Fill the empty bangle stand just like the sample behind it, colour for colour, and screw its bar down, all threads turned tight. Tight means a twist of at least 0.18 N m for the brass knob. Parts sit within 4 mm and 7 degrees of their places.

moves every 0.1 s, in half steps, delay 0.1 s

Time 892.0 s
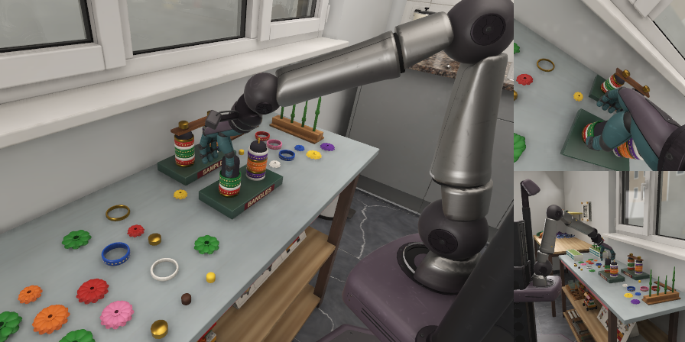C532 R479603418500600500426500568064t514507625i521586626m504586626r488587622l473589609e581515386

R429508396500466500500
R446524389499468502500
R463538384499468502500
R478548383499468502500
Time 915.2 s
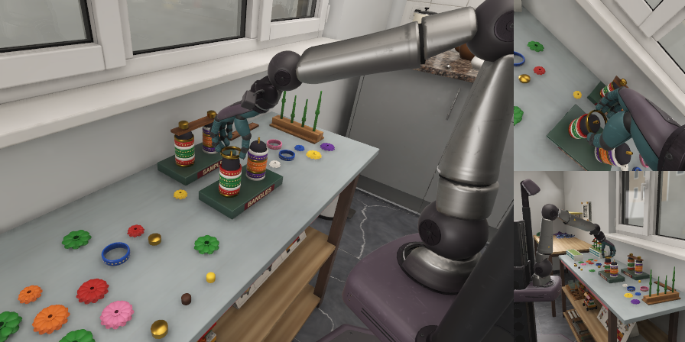C532 R487597425500600500411500545049t514513624i521577626m504579626r488572622l472575609e592514387

R502538501t500501500i500499500m500499500
R503526499t500499500i500501500m500501500r500501500l500501500
R504514499t500497500i500504500m500503500r500504500l500504500
R503506499t500495500i500506500m500505500r500506500l500506500
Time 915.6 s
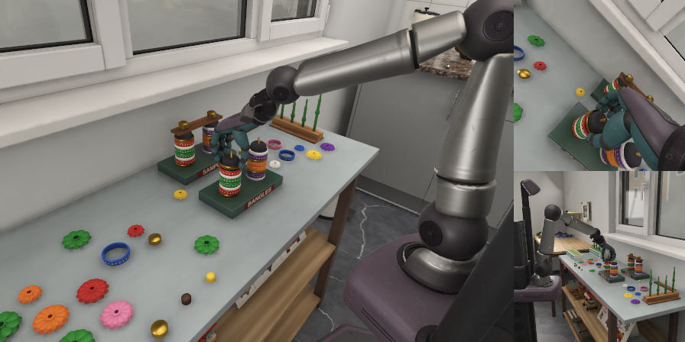C532 R487603425500600500411500545051t515512625i521577626m504580626r488573622l472575609e590514390

Rt500494500i500509500m500507500r500513500l500513500
Rt500496500i500506500m500505500
hold
hold
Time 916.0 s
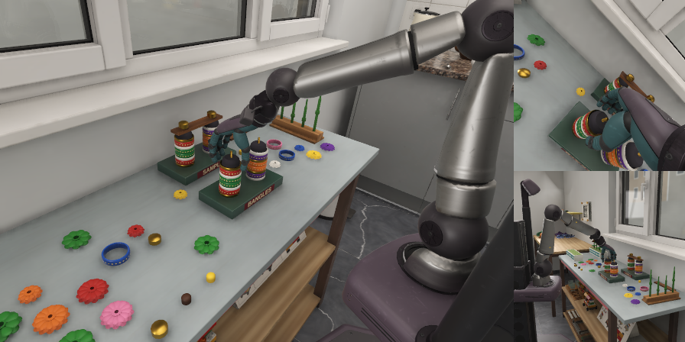C532 R487604425500600500411500545064t515507625i521586626m504586626r488585622l472588609e589514390

R503486499
R503474499t500501500
R502452501
R504438501
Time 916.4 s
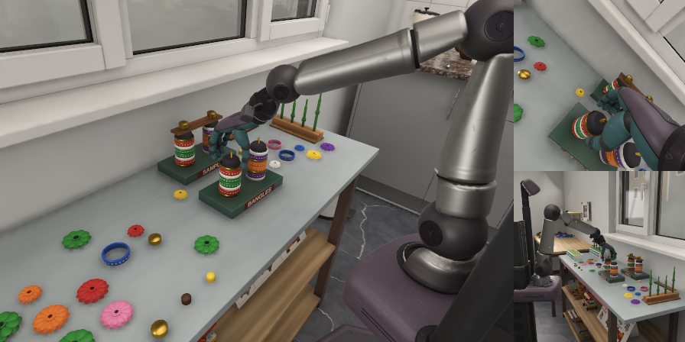C532 R487601425500600501411500545064t515507625i521586626m504587626r488586622l472589609e590514390

R504440501
R503452499
R503474499
hold
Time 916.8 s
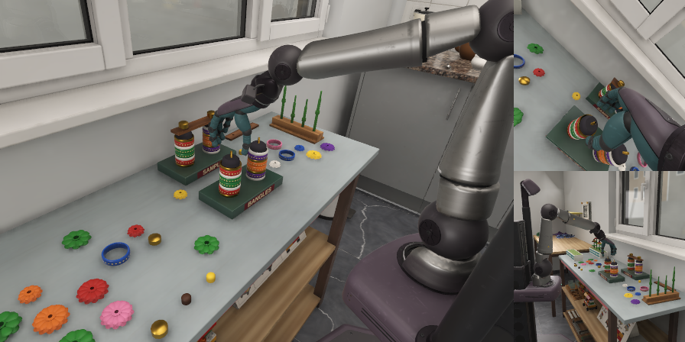C532 R487592425500600501411500546063t515508625i521586626m504587626r488586622l472589609e592513386

R503496499
hold
hold
Rt501499500i500501500m500499500
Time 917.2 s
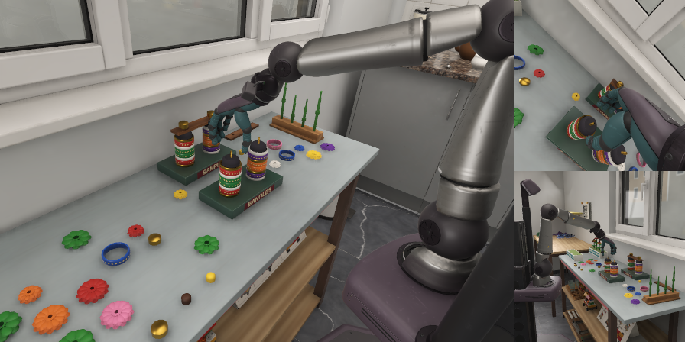C532 R487591425500600500411500545063t515508625i521586626m504587626r488586622l472589609e593513386

Rt500495500i498506500m500488496r500494499l501498500
Rt500488500i496513500m500466479r500473490l503481501
Rt500483499i495513499m501461461r502456466l506458488
Rt500485499i496513498m502472459r502462450l506454466
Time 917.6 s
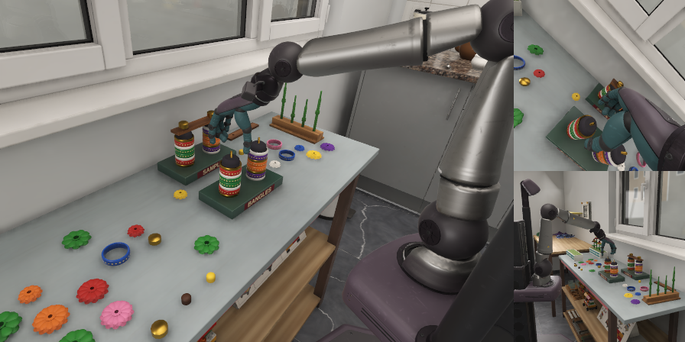C532 R487591425500600500411500545064t515499625i518596626m504562613r488568616l474577610e593513386

Rr502482457l503471452
Rl501492464
Rm501499494l500500485
Rm500500495r500500498l500501496
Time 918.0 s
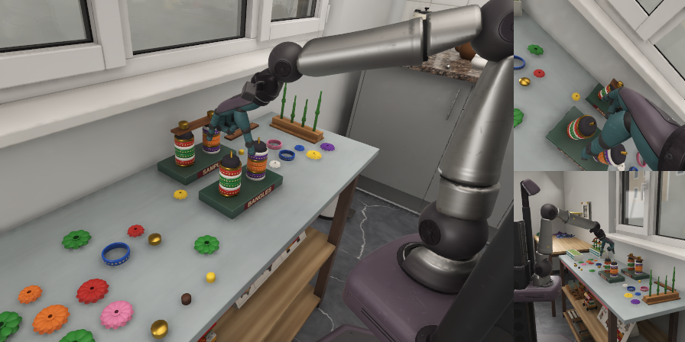C532 R487592425500600500411500545071t515488623i515606624m506543579r490540567l478538563e592513386

R504498508i500499500l501500498
R504496520
R506494546t500503501i499497501l501500499
R508490577e499510546
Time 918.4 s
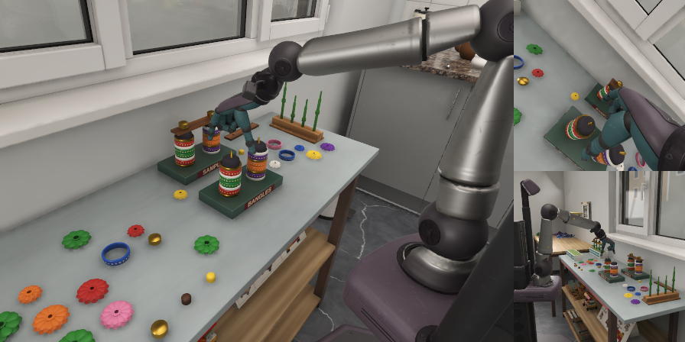C532 R487591427500600500411500545071t515488623i515605624m506543574r490540566l479538560e592513386

R512488603500502500500t500504501i500496501e499516561
R513488620t500501500i500495501
R513488626500504500500t500503501i500493502m501500498r500501498l500501498
R512490628t500503501i500497501m501500500r500501500l500500499
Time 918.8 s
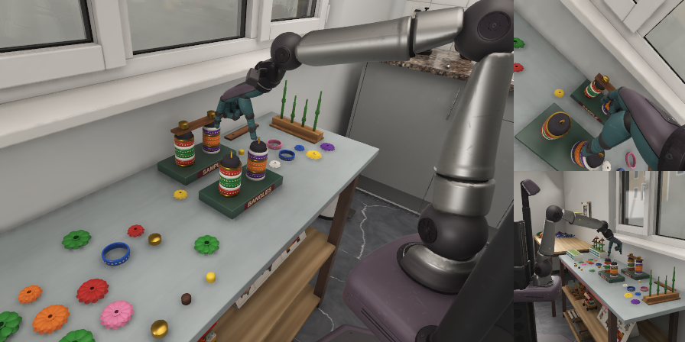C532 R489590444500600500411500546064t515492624i515599625m506543574r490540566l479539560e592516395

R512496628t500506501i500496501m500500498r500500499l500500498
R512506628501504503500t500504500i500500499m500500501r500500501l500500501
R513518626
R513530625502504501500t500502499i500505498r500500501
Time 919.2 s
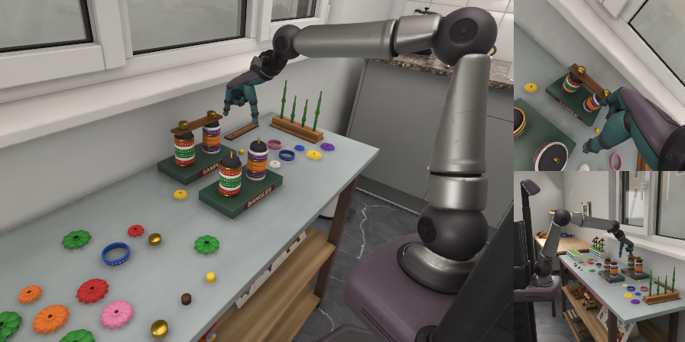C532 R491590467500600500412500548055t515497625i515592627m506543573r490540565l478539559e591521409

R513544620500504500500i500505498
R512556616500504500500
R509564611502506501500i500506498
R510568609502506501500t500504501i500504499m500500499r500500499l501500499
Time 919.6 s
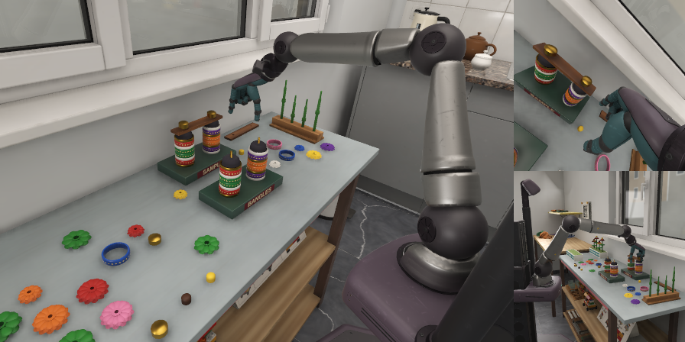C532 R492597488500600500413500550054t515499624i515593627m506543574r490540566l478539560e588530422

R509570606t500501500i500505498m499500500r500499500l501500500
R509570606502504501500t500499500i500503498
R509572606502506501500t500498500m500500501r500500501
R509570604t500499500e476592566
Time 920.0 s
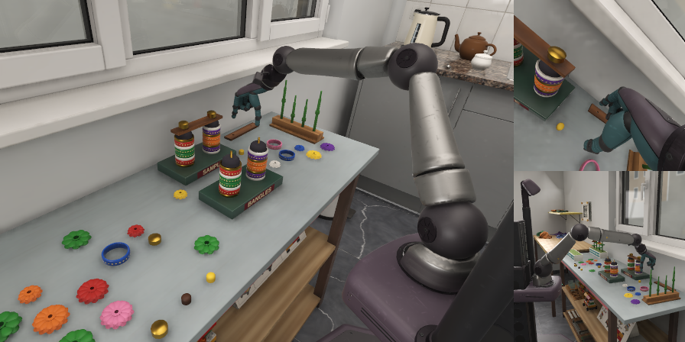C532 R494610506500600500415500552053t515500624i515593627m506543574r490540566l479539560e584541434

R510570602500506500500i500504498
R511568601i500504498
R509558585501504503500t500502500i500506498r500500499
R506544563502504501500t500503500i500505499m500500497r500500497l500500498
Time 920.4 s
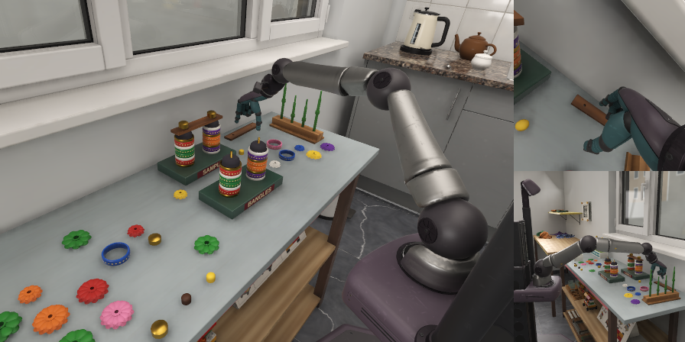C532 R496622525500600500416500555053t515500625i515593627m506543574r490540566l479539560e579558445

R504524537t500503500l500500497
R503510518t500503500i500503499m500500497r500500497
Ri500500499m500500497r500501498l500500498
Rt500497500i500500499m500500503r500500503l500500502
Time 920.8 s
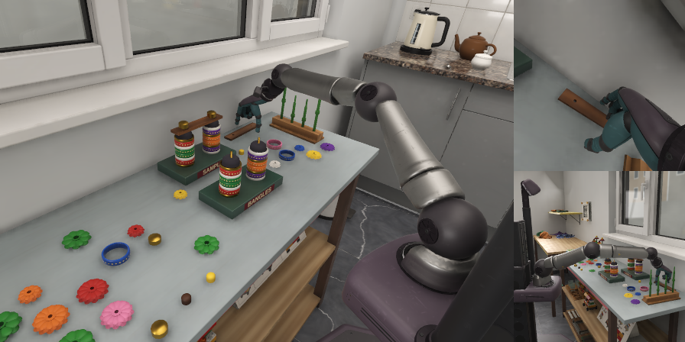C532 R496627531500600500417500556052t515503625i515597626m506544571r490540563l479539557e575567449

Rt500496500i500498499
Rr500500502l500500502
R501500498r500500501l500500501
R501508496
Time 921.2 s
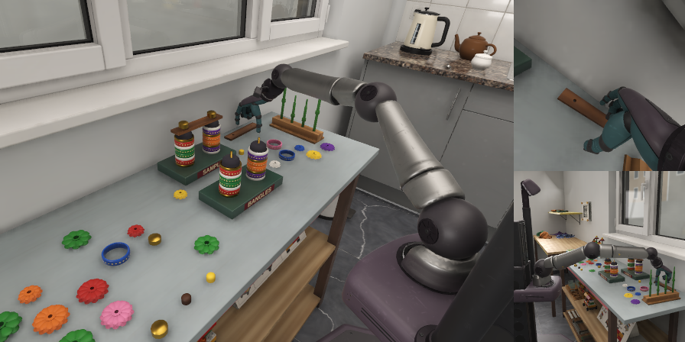C532 R496627531500600501417500556054t515500625i515595625m506543574r490540566l478539559e575567449

R503518497
R504524495
R506526496
R515518488
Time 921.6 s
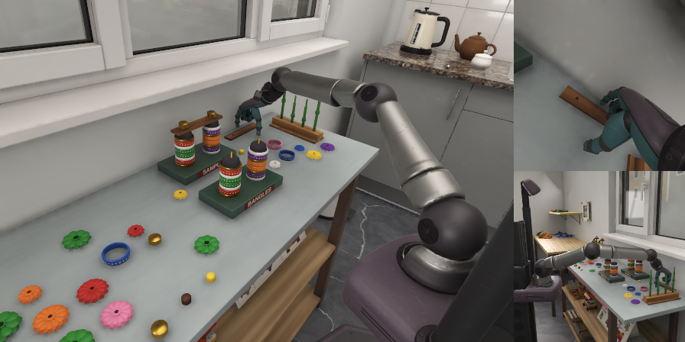C532 R496630531500600501417500556054t515500625i515594625m506543574r490540566l478539560e576568449

R525508483
R532498479
R532496481i500498500
R520486485t500503501i500495501m500500498r500500498l501500499
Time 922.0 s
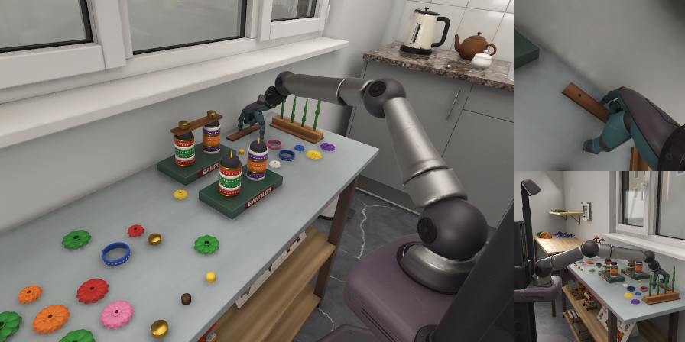C532 R500632528500600501417500556054t515500625i515595625m506543574r490540566l478539560e580564449

R504476493i500495501m500500497r500500497l501500498
R492474499t500504500m500500497r500500497l501500497
R482480503t500501499i500499498m500500502r500500501l500500501
R480488504t500504496i500492487
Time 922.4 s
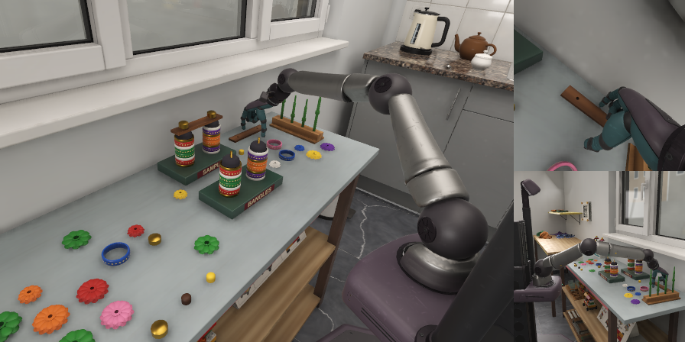C532 R501628528500600501417499556048t515503625i515589626m506544572r490540564l479539557e582561448

R478494503t500507490i500490483m500500502
R482494504t501512483i501491485
R484494503i501498492
R489496501t500503492i501498498
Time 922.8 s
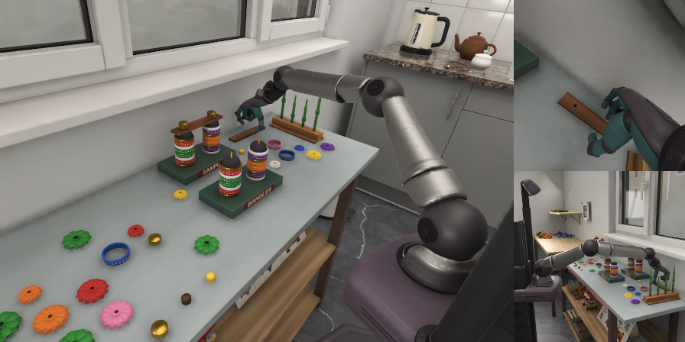C532 R497627528500600501417500556032t516514612i516578609m506543574r490540566l479539559e578563448

Rt499500500
Rt499501500i500497499m500500498r500500498l500500498
Rt500502499i500499499m500500499r500501500l501500500
Rt500503498i500499499m500500498r500500499l500500499
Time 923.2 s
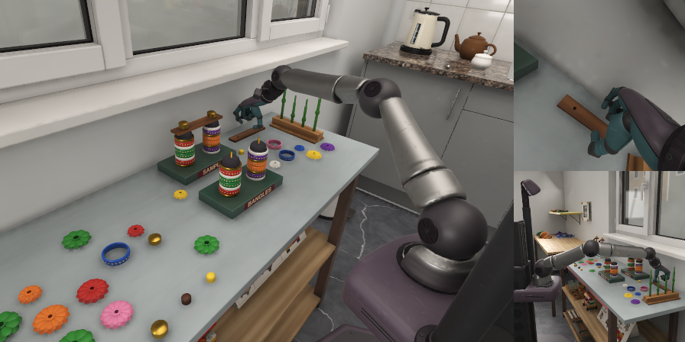C532 R496627529500600501417500556029t515516609i516576607m506544573r490540565l479539559e577564448

Rt501501499i500501501m500500501r500500501l500500501
R503502499
R502510501499504502500m500500502
R503524503499508502500
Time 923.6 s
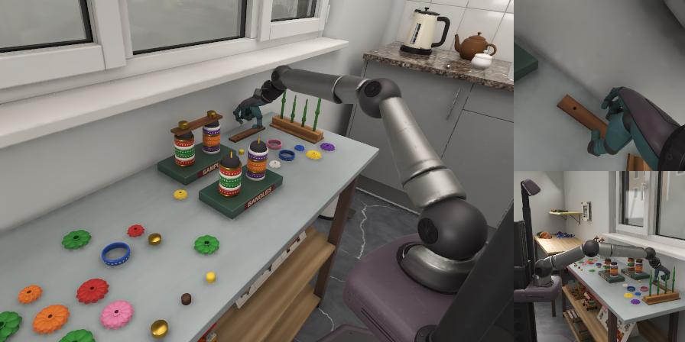C532 R496627529500600501417500556027t516517607i516577608m506543574r490540566l478539559e577564448

R505540504500512500500
R505546504500510500500t501512499i501488500
R504540501500508500500t501513499
R502526501i501489500
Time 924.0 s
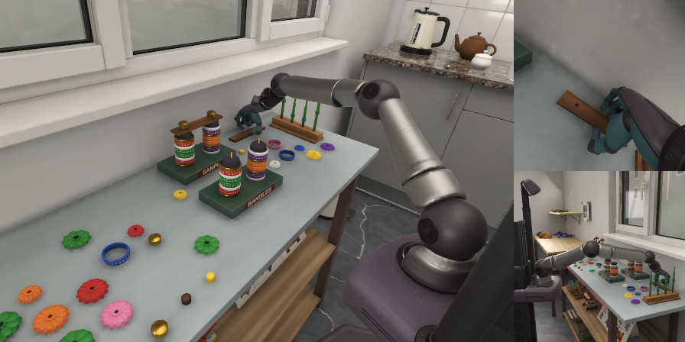C532 R497634530499600500421499561019t517523607i517571608m506543574r490540566l478539559e577565448

Rt499498499i500500499m500500499
Rt500502498i501497498m500500497r500500498l500500498
Rt500506497i501494496r500500497l501500497
Ri501493497m500500497
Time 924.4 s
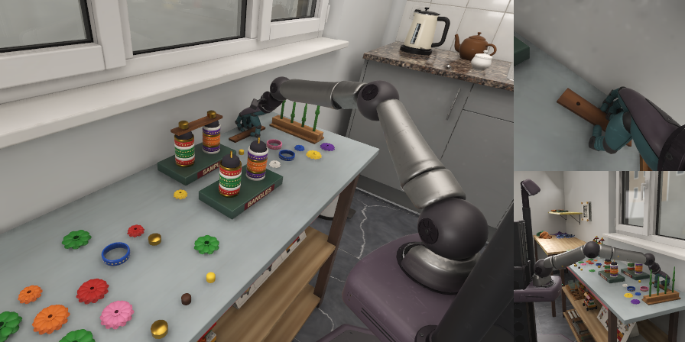C532 R496636530499600500422499562016t517524606i517568607m506544573r490540565l478539558e576566449

Rt501509498i501491498m500500497r500500497l501501497
R503498499m500500497r500500497
R503486499m500500497l500500498
R501466496i502491497m500500497r500500497l500500498
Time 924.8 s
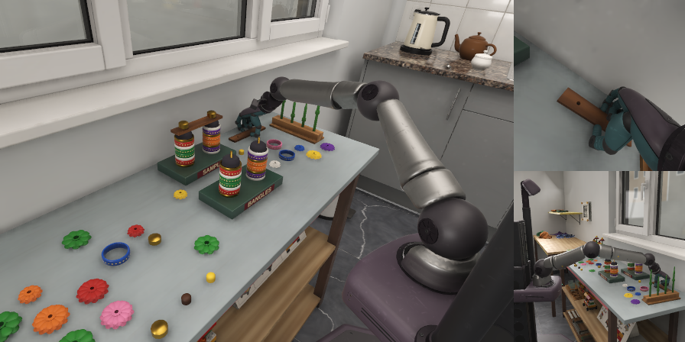C532 R497636530499600500421499562015t517525606i517568608m506544569r490540561l479540555e576566449

R501432485
R500402468m500500497r500501497l500501498
R500390443
R499392422
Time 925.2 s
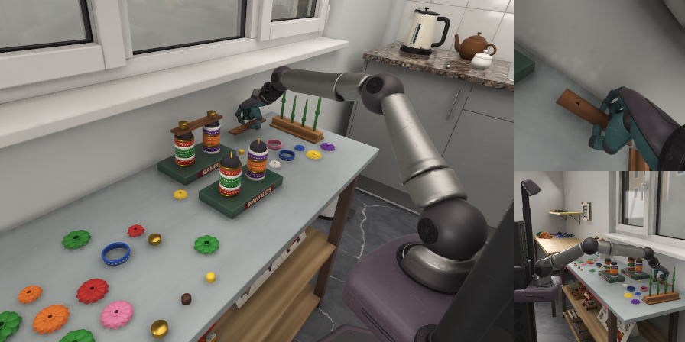C532 R496625527499600500421499562015t517525607i518568608m506544566r490541558l479540553e577561446

R498400404i501491496m500501498r499501499l500501499e532404443
R498404398500498500500
R499408394
R498410392r500501499
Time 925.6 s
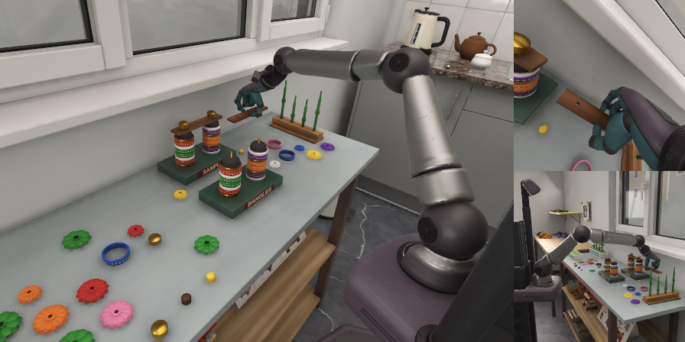C532 R496607511499600501421499562016t517525607i518568608m506545563r490541557l478542552e582544437

R497416387
R497424383
R497438375
R497450370
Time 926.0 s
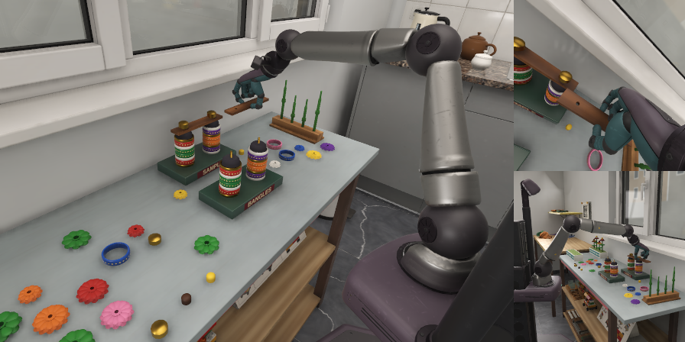C532 R495594491499600501421499561016t517525607i518568608m506545563r490542556l478542551e586530423

R496468366
R497482364
R497500362
R497514364
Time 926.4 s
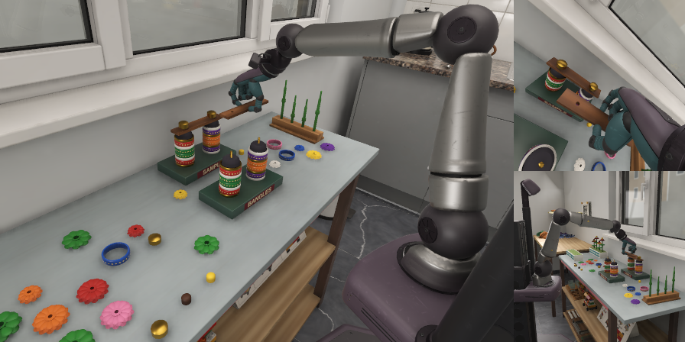C532 R494588468499600501421499561016t517525607i518568608m506545563r490542556l478542551e589520406

R497528368
R498534379500498500500
R500532405
R499522432
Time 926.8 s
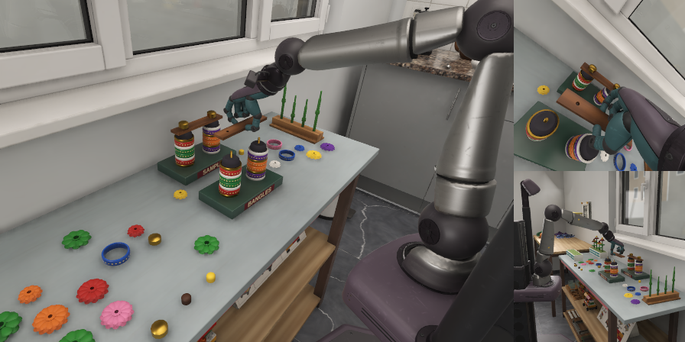C532 R493593446499600501421499561016t517525607i518568608m506545563r490542556l478542551e591515392

R501512465
R501504484
hold
hold
